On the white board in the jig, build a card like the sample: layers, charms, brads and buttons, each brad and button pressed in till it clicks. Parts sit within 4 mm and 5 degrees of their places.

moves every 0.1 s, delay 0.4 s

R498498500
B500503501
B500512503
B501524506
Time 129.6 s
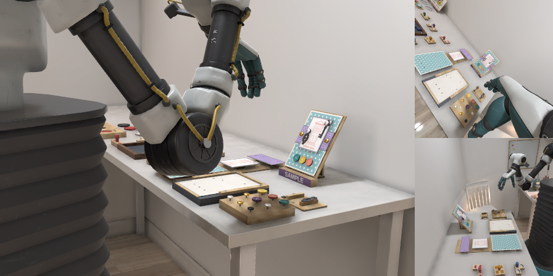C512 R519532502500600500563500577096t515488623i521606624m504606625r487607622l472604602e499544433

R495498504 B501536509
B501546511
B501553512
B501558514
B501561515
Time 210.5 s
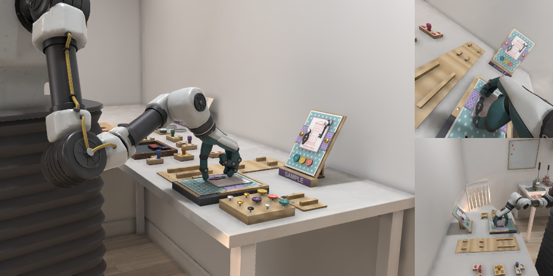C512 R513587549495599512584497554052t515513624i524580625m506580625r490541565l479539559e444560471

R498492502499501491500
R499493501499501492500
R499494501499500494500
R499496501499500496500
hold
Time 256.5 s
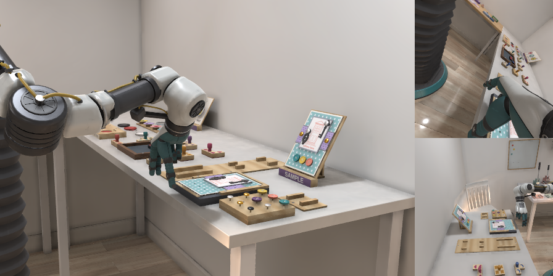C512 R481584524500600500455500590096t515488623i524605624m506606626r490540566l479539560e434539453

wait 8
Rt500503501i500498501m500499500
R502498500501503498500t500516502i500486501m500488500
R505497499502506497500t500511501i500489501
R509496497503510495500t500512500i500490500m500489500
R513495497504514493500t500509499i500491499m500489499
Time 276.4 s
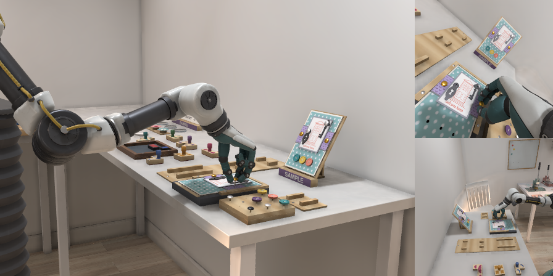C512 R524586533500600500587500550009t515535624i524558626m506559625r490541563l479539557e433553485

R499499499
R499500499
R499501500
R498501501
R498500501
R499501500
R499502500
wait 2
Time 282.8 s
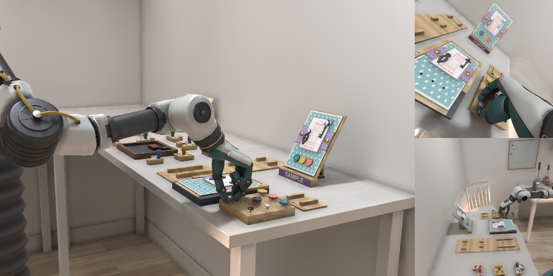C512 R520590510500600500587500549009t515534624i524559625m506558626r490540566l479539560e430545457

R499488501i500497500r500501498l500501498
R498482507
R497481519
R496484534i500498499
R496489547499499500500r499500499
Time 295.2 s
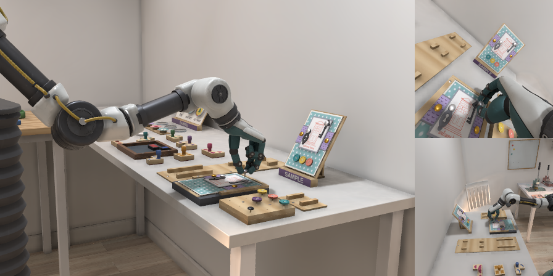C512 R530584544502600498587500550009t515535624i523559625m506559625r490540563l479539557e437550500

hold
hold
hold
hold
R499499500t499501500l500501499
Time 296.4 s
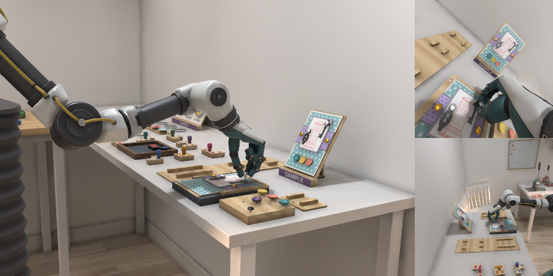C512 R531586544503600497587499550009t514535624i523559625m506559625r490540563l479540556e436550501

hold
hold
Ri500499500
Rt500501500
Rt500499500i500501500m500501500
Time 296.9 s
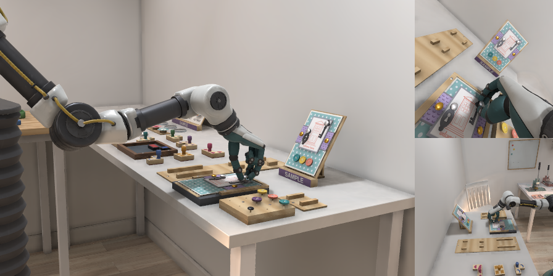C512 R530588544503600497587499550009t514535624i523559625m506559624r490540563l479540556e436550501

Rt500496500i500503500m500504500
Ri500504500
Rt500496500
Rr500500502l500500501
Ri500501500m500501501l500499502
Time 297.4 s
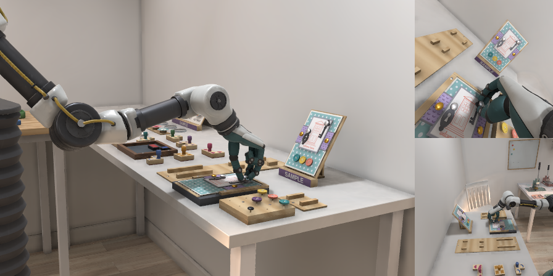C512 R530588544503600497587499550010t514534624i524559625m506559624r490540563l479540556e436550501

R499497500t501499500r500500502l500499503
R499491500501500499500r500500502l500500502
R498486500501500498500l501500501
R497486500502500495500
R497488500504499493500
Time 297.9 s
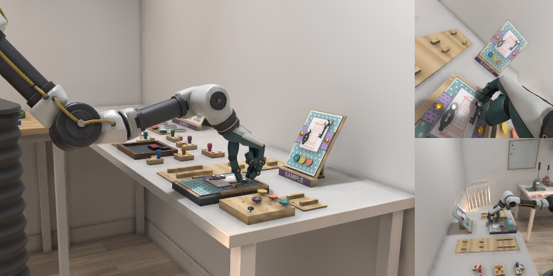C512 R530588544503600497587499550019t514530624i524563625m506563625r490540564l478539558e436550501

R498491499505499492500
R498492499504500493500
R498493500503500494500
R498494500503500495500
R498495500502500496500
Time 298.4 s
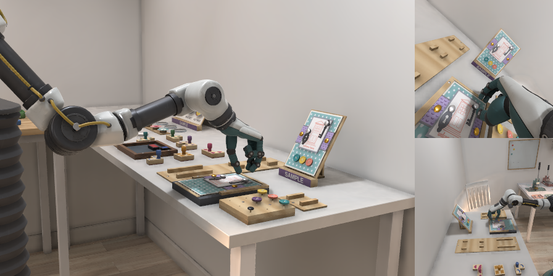C512 R530582544512599502586489550019t515530624i524563625m506564625r490540566l479539559e434553496

hold
R499496500501500499500
hold
hold
hold
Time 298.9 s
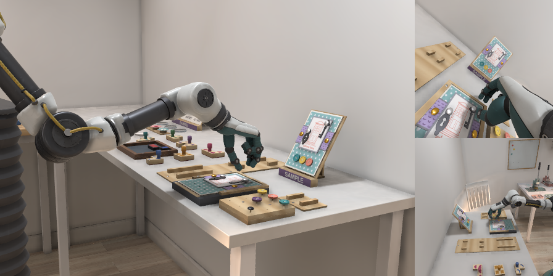C512 R530580544519598506585480549019t515530624i524563625m506564625r490540566l479539559e431555492

hold
Rt500499501i500503501
Rt499490502i499513503m499493494
Rt500476502i497527502m499481476
Rt500465499i493535498m499482462
Rt501468497i493529496m501490461
Ri495516496m501499475
Rm501500488
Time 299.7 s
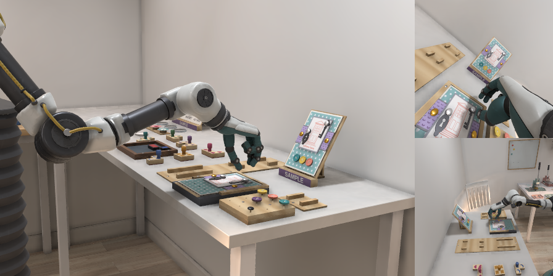C512 R530580544519598507585480549026t514524626i523572628m506559622r490540566l479539559e431554492

Rm500499495
Rm500499497
R500498497499499498500t499516501i499488501
R502497491499497496500t500516501
R505496483498494494500t500514501i500487501
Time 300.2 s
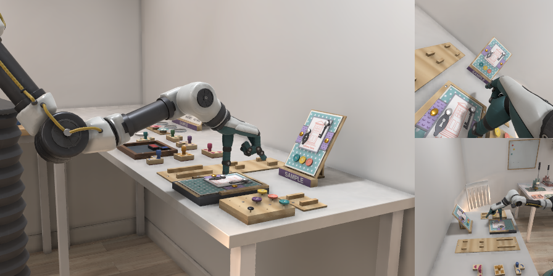C512 R530580544519598507585480549071t515489623i516605624m506544576r490540566l479539559e431554492

R509494475497491491500t500511500i500488500
R512493468496489490500t500513500i500488500
R514494463495488490500t500513500i500489500
R515495462492488491500t500511500i500488500
R515497463489488494500t500509500i500489500
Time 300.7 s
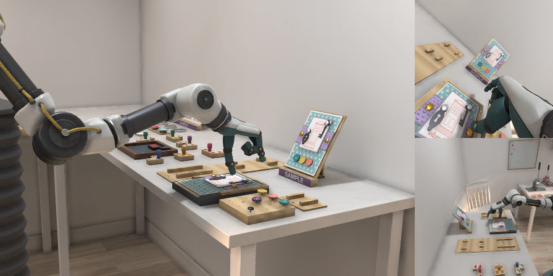C512 R533579539525597506580475555048t515504625i515591626m506543574r490540566l479539559e432553484

R514499466487489497500t501512498i502485498m500500499r500500499l500500499
R513501470486491500500t500501500i500497500m500500501r500500501l500500501
R511502475487493501500t501513497i501485496m500500499r500500499l500500499
R510502478488494502500t500497501i499504501m500500501r500500501l500500501
R508502482489495502500
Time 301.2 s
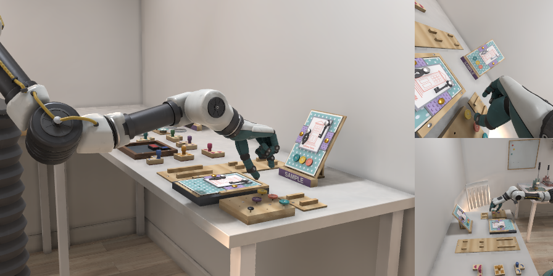C512 R542578520538592500562474574021t515522625i515572626m506543574r490540566l479539559e437545469

R506501485490496502500
R504501488492497501500
R503503491494498501500
R501505494496498501500
R500507498
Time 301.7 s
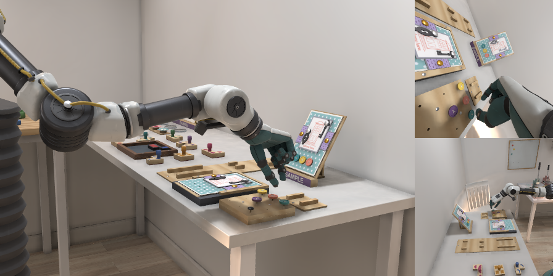C512 R548580507537591485553493584017t515525624i515569625m506543575r490540566l478539560e443540472

R499506499
R498504500
R498501500
hold
hold
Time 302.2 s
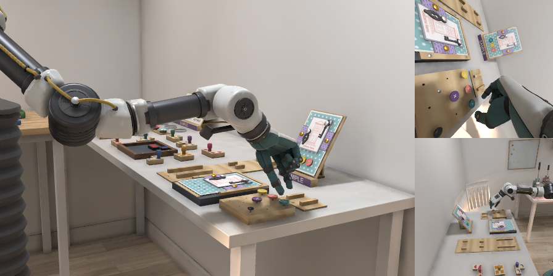C512 R550583503536591479550500587019t515523625i515570626m506543575r490540566l478539560e444540475

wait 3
R499503500
R499508500
R498510500
R498508500
R498505500
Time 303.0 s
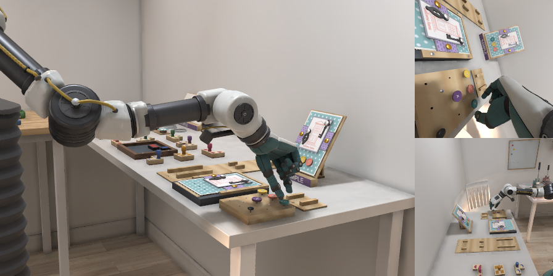C512 R550585503537591479550500587019t515523625i515570626m506543575r490540566l478539560e444540475

R499502500
hold
hold
hold
hold
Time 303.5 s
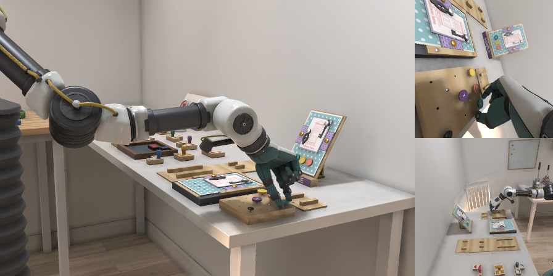C512 R550590503537591479550500587019t515523625i515570626m506543575r490540566l478539560e444541477

hold
Rt500507500i500494500
hold
Ri500494500
Rt500506500i500494500
Rt500503499i500496499m500500499r500500499l501500499
Rm500500497r500500498l501500498
R498494500r500500497
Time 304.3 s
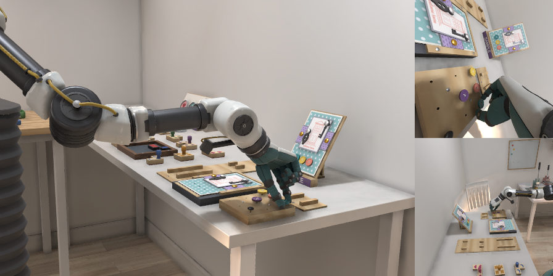C512 R550590503537591479550500587011t515529625i515565626m506543575r490540566l478539560e444541477

R498487500m500500497l500500498
R493482504500501500500r500501498
R485482511
R473486520500501500500
R463492528500501500500
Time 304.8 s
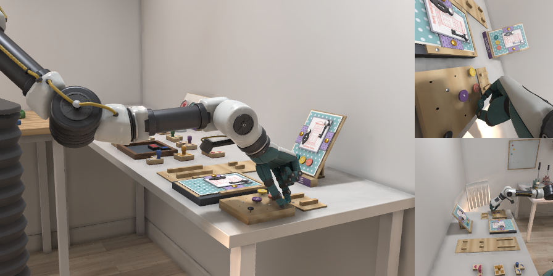C512 R550588503537591479550500587010t515529624i515564625m506544572r490540564l479539558e444541476

R456497534500502500500
R454498536
R456498535500502500500
R456498534
R458498533500502500500
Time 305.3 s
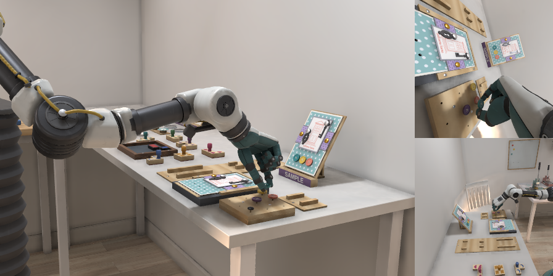C512 R535583514536590478552500585010t515529624i515564625m506544571r490541563l479539557e435547470

R460498531
R464499528500501501500
R470498524500501501500
R474498521500501500500
R478498517500501500500
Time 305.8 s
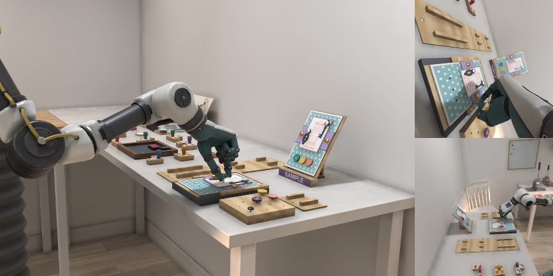C512 R513583531536590477555500584010t515529624i515564625m506544571r490541563l479539557e421559478

R483501513
R489505508
R495506503
R498504501
R499502501
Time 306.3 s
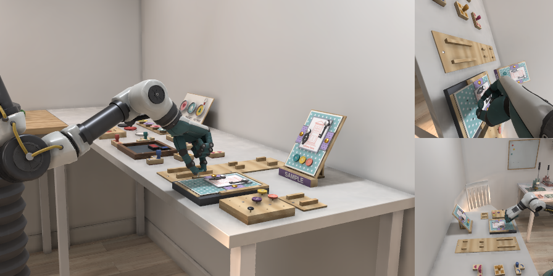C512 R500583541535591476556500583010t515529624i515564625m506544571r490541563l479539557e410566490

hold
R499499500
hold
hold
hold
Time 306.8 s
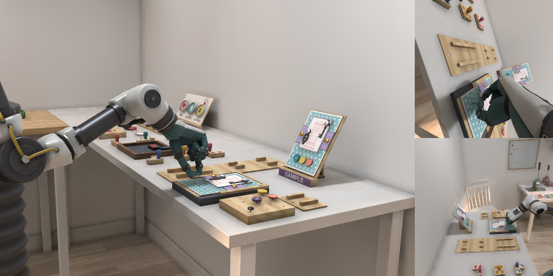C512 R499585542535591476556500583010t515529624i515564625m506544571r490541563l479539557e408566491

R499499501
R498501501
hold
R498501500
hold
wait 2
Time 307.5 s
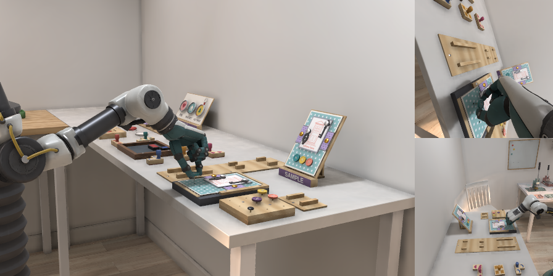C512 R499586542535591476556500583010t515529624i515564625m506544571r490541563l479539557e408566491

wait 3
R500500501
R500501501
R499502500
R499502500
R499503500
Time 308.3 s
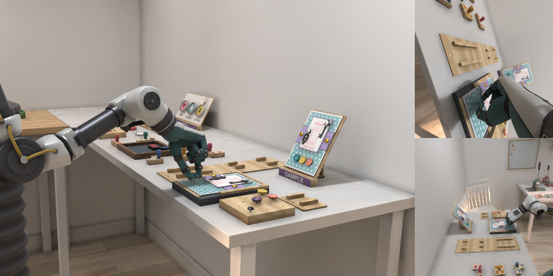C512 R499587542535591476556500583010t515529624i515564625m506544571r490541563l479539557e408567491

R499503501
hold
R499499500
hold
hold
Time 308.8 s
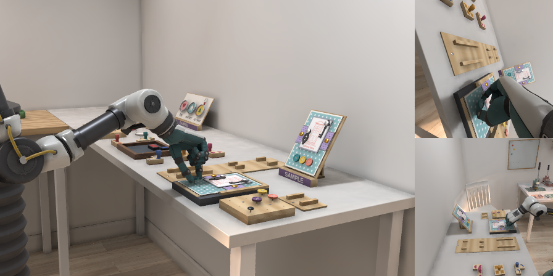C512 R499589542535591476556500583010t515529624i515564625m506544571r490541563l479539557e407567491

Ri500499500
Rt500501500
Rt500499500i500501500
Rt500496500i500503500
Rt500494500i500505500
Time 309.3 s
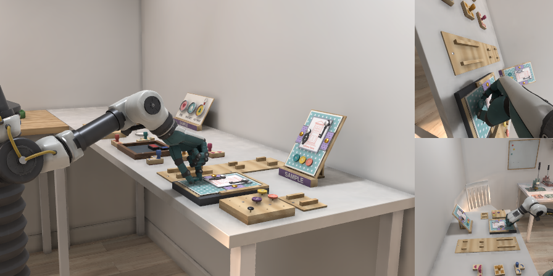C512 R499589542535591476556500583010t515529624i515564625m506544571r490541563l479539557e407567490

Ri500506500m500500502r500500501l500500501
Rr500500502l500500502
Rt500499500m500500502
R499497501m500500502r500500502
R499491501r500499501
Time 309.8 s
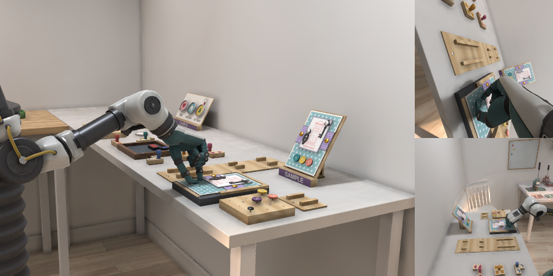C512 R499589542535591476556500583017t515524624i515569626m506543571r490541563l479539557e407567490

R500484500501500499500r500499501
R507481495504499499500i500499500
R516481490508498498500
R525487484512496498500
R530492481515495497500
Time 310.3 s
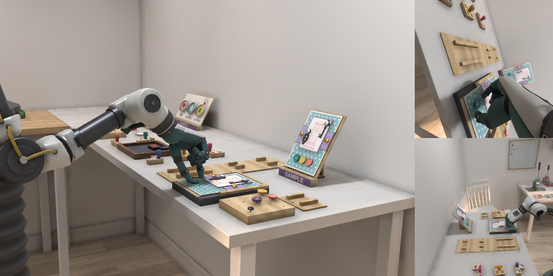C512 R499586542535591477556499583020t515523624i515571626m506543574r490540566l478539559e408566490

R537495478514495498500
R541495477510496498500
R541496478501498499500
R538497482494500500500
R532498486490501501500
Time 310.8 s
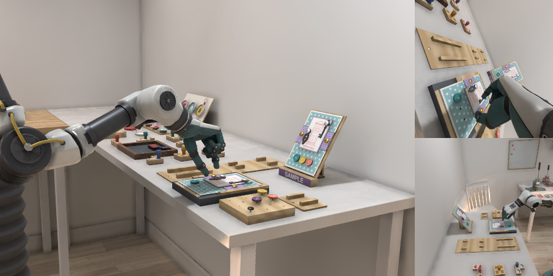C512 R513581534539592498550481584019t515523624i515570626m506543574r490540566l478539559e421556468

R526498489489501501500
R520499491489501501500
R517499492490501501500
R513500493492501501500
R509502496495500501500
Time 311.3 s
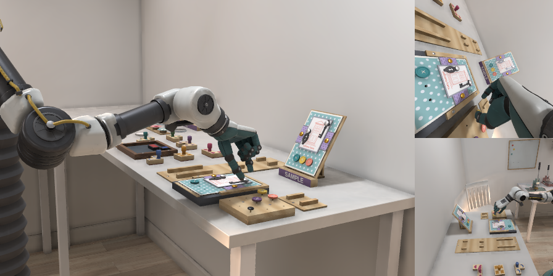C512 R532580525538592490550488586019t515523624i515570626m506543574r490540566l478539559e433549472

R504505498497500500500
R501507499
R499506500
R498503500
hold
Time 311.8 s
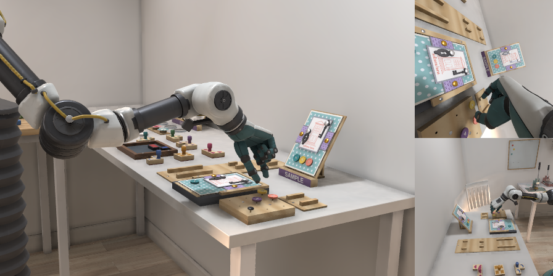C512 R539582522536591479550500586019t515523624i515570626m506543574r490540566l478539559e438548481

hold
hold
hold
hold
R500503500
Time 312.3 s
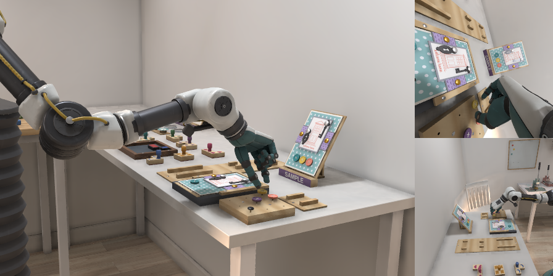C512 R539584522537591479550500586019t515523624i515570626m506543574r490540566l478539559e437548481

R500508499
R500510499
R499508499
R499505500
R499503500
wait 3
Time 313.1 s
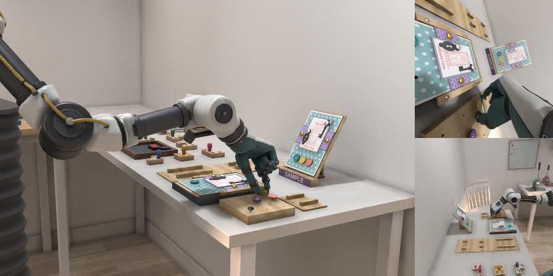C512 R540589522537591479550500586019t515523624i515570626m506543574r490540566l478539559e437549482

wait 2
Rt500511500i499494500
hold
Rt500505500i500494500
hold
Rt501502499i501496499m500500499r500500499
Rm500500498r500501498l501500499
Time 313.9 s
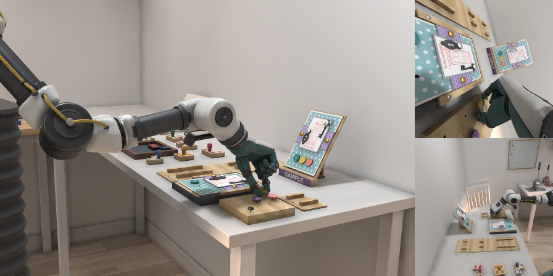C512 R540590522537591479550500586010t515530625i515566626m506543574r490540566l478539559e437549483

R498494500t501504499i501496499m500500497l501500498
R498487500i500496499r500500498
R493482502t500504499m500500498r500500498
R483482506500501500500
R470486512500502500500
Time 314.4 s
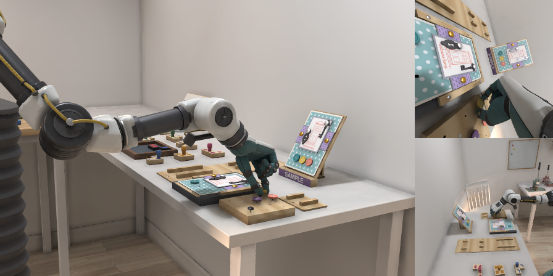C512 R540590522537591479550500586009t515530624i516564626m506544572r490541564l479539558e437549483

R457492517500502500500
R452496519500502500500
R453498519500503500500
R458498517
R464499515500502501500
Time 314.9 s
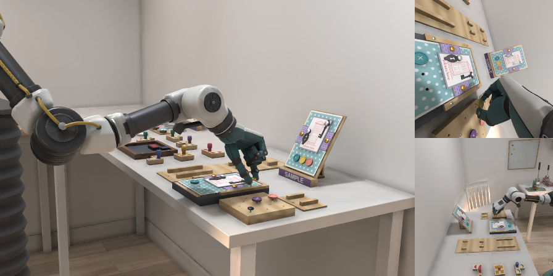C512 R528583526537590478552500585009t515530624i515564625m507544570r490541563l479539557e431553478

R470498513
R475498511500501500500
R480501507499501500500
R488504505
R494506503
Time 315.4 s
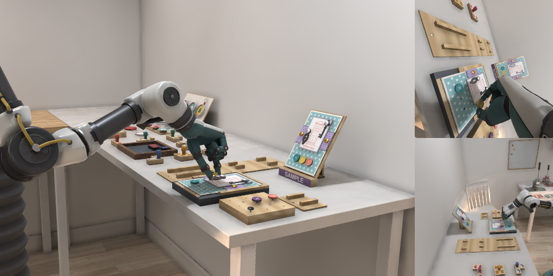C512 R508583534535591477555499583009t515530624i515564625m507544570r490541563l479539557e417562480

R498505501
hold
R499500500
hold
hold
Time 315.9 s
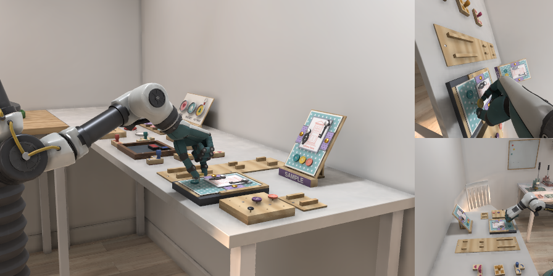C512 R502585536535590476556500583009t515530624i515564625m507544570r490541563l479539557e412564483

R499498501
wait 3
R499499500502501500500
R499499500503502501500
R500499500504503501500
R500499500504503500500
R499500500503502500500
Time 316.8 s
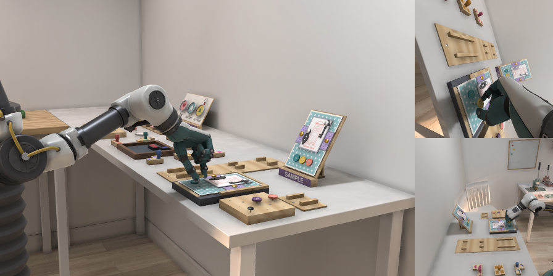C512 R502585536535591477556499583009t515530624i515564625m507544570r490541563l479539557e412564483

R499499500502502500500
R500499500502501500500
R500500500
R499500500
hold
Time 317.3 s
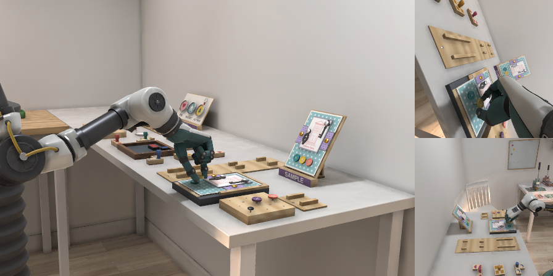C512 R502586536533592481560495580009t515530624i515564625m507544570r490541563l479539557e412564481

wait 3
R499500500
R499501500
R499502500
R499502501
R499503501
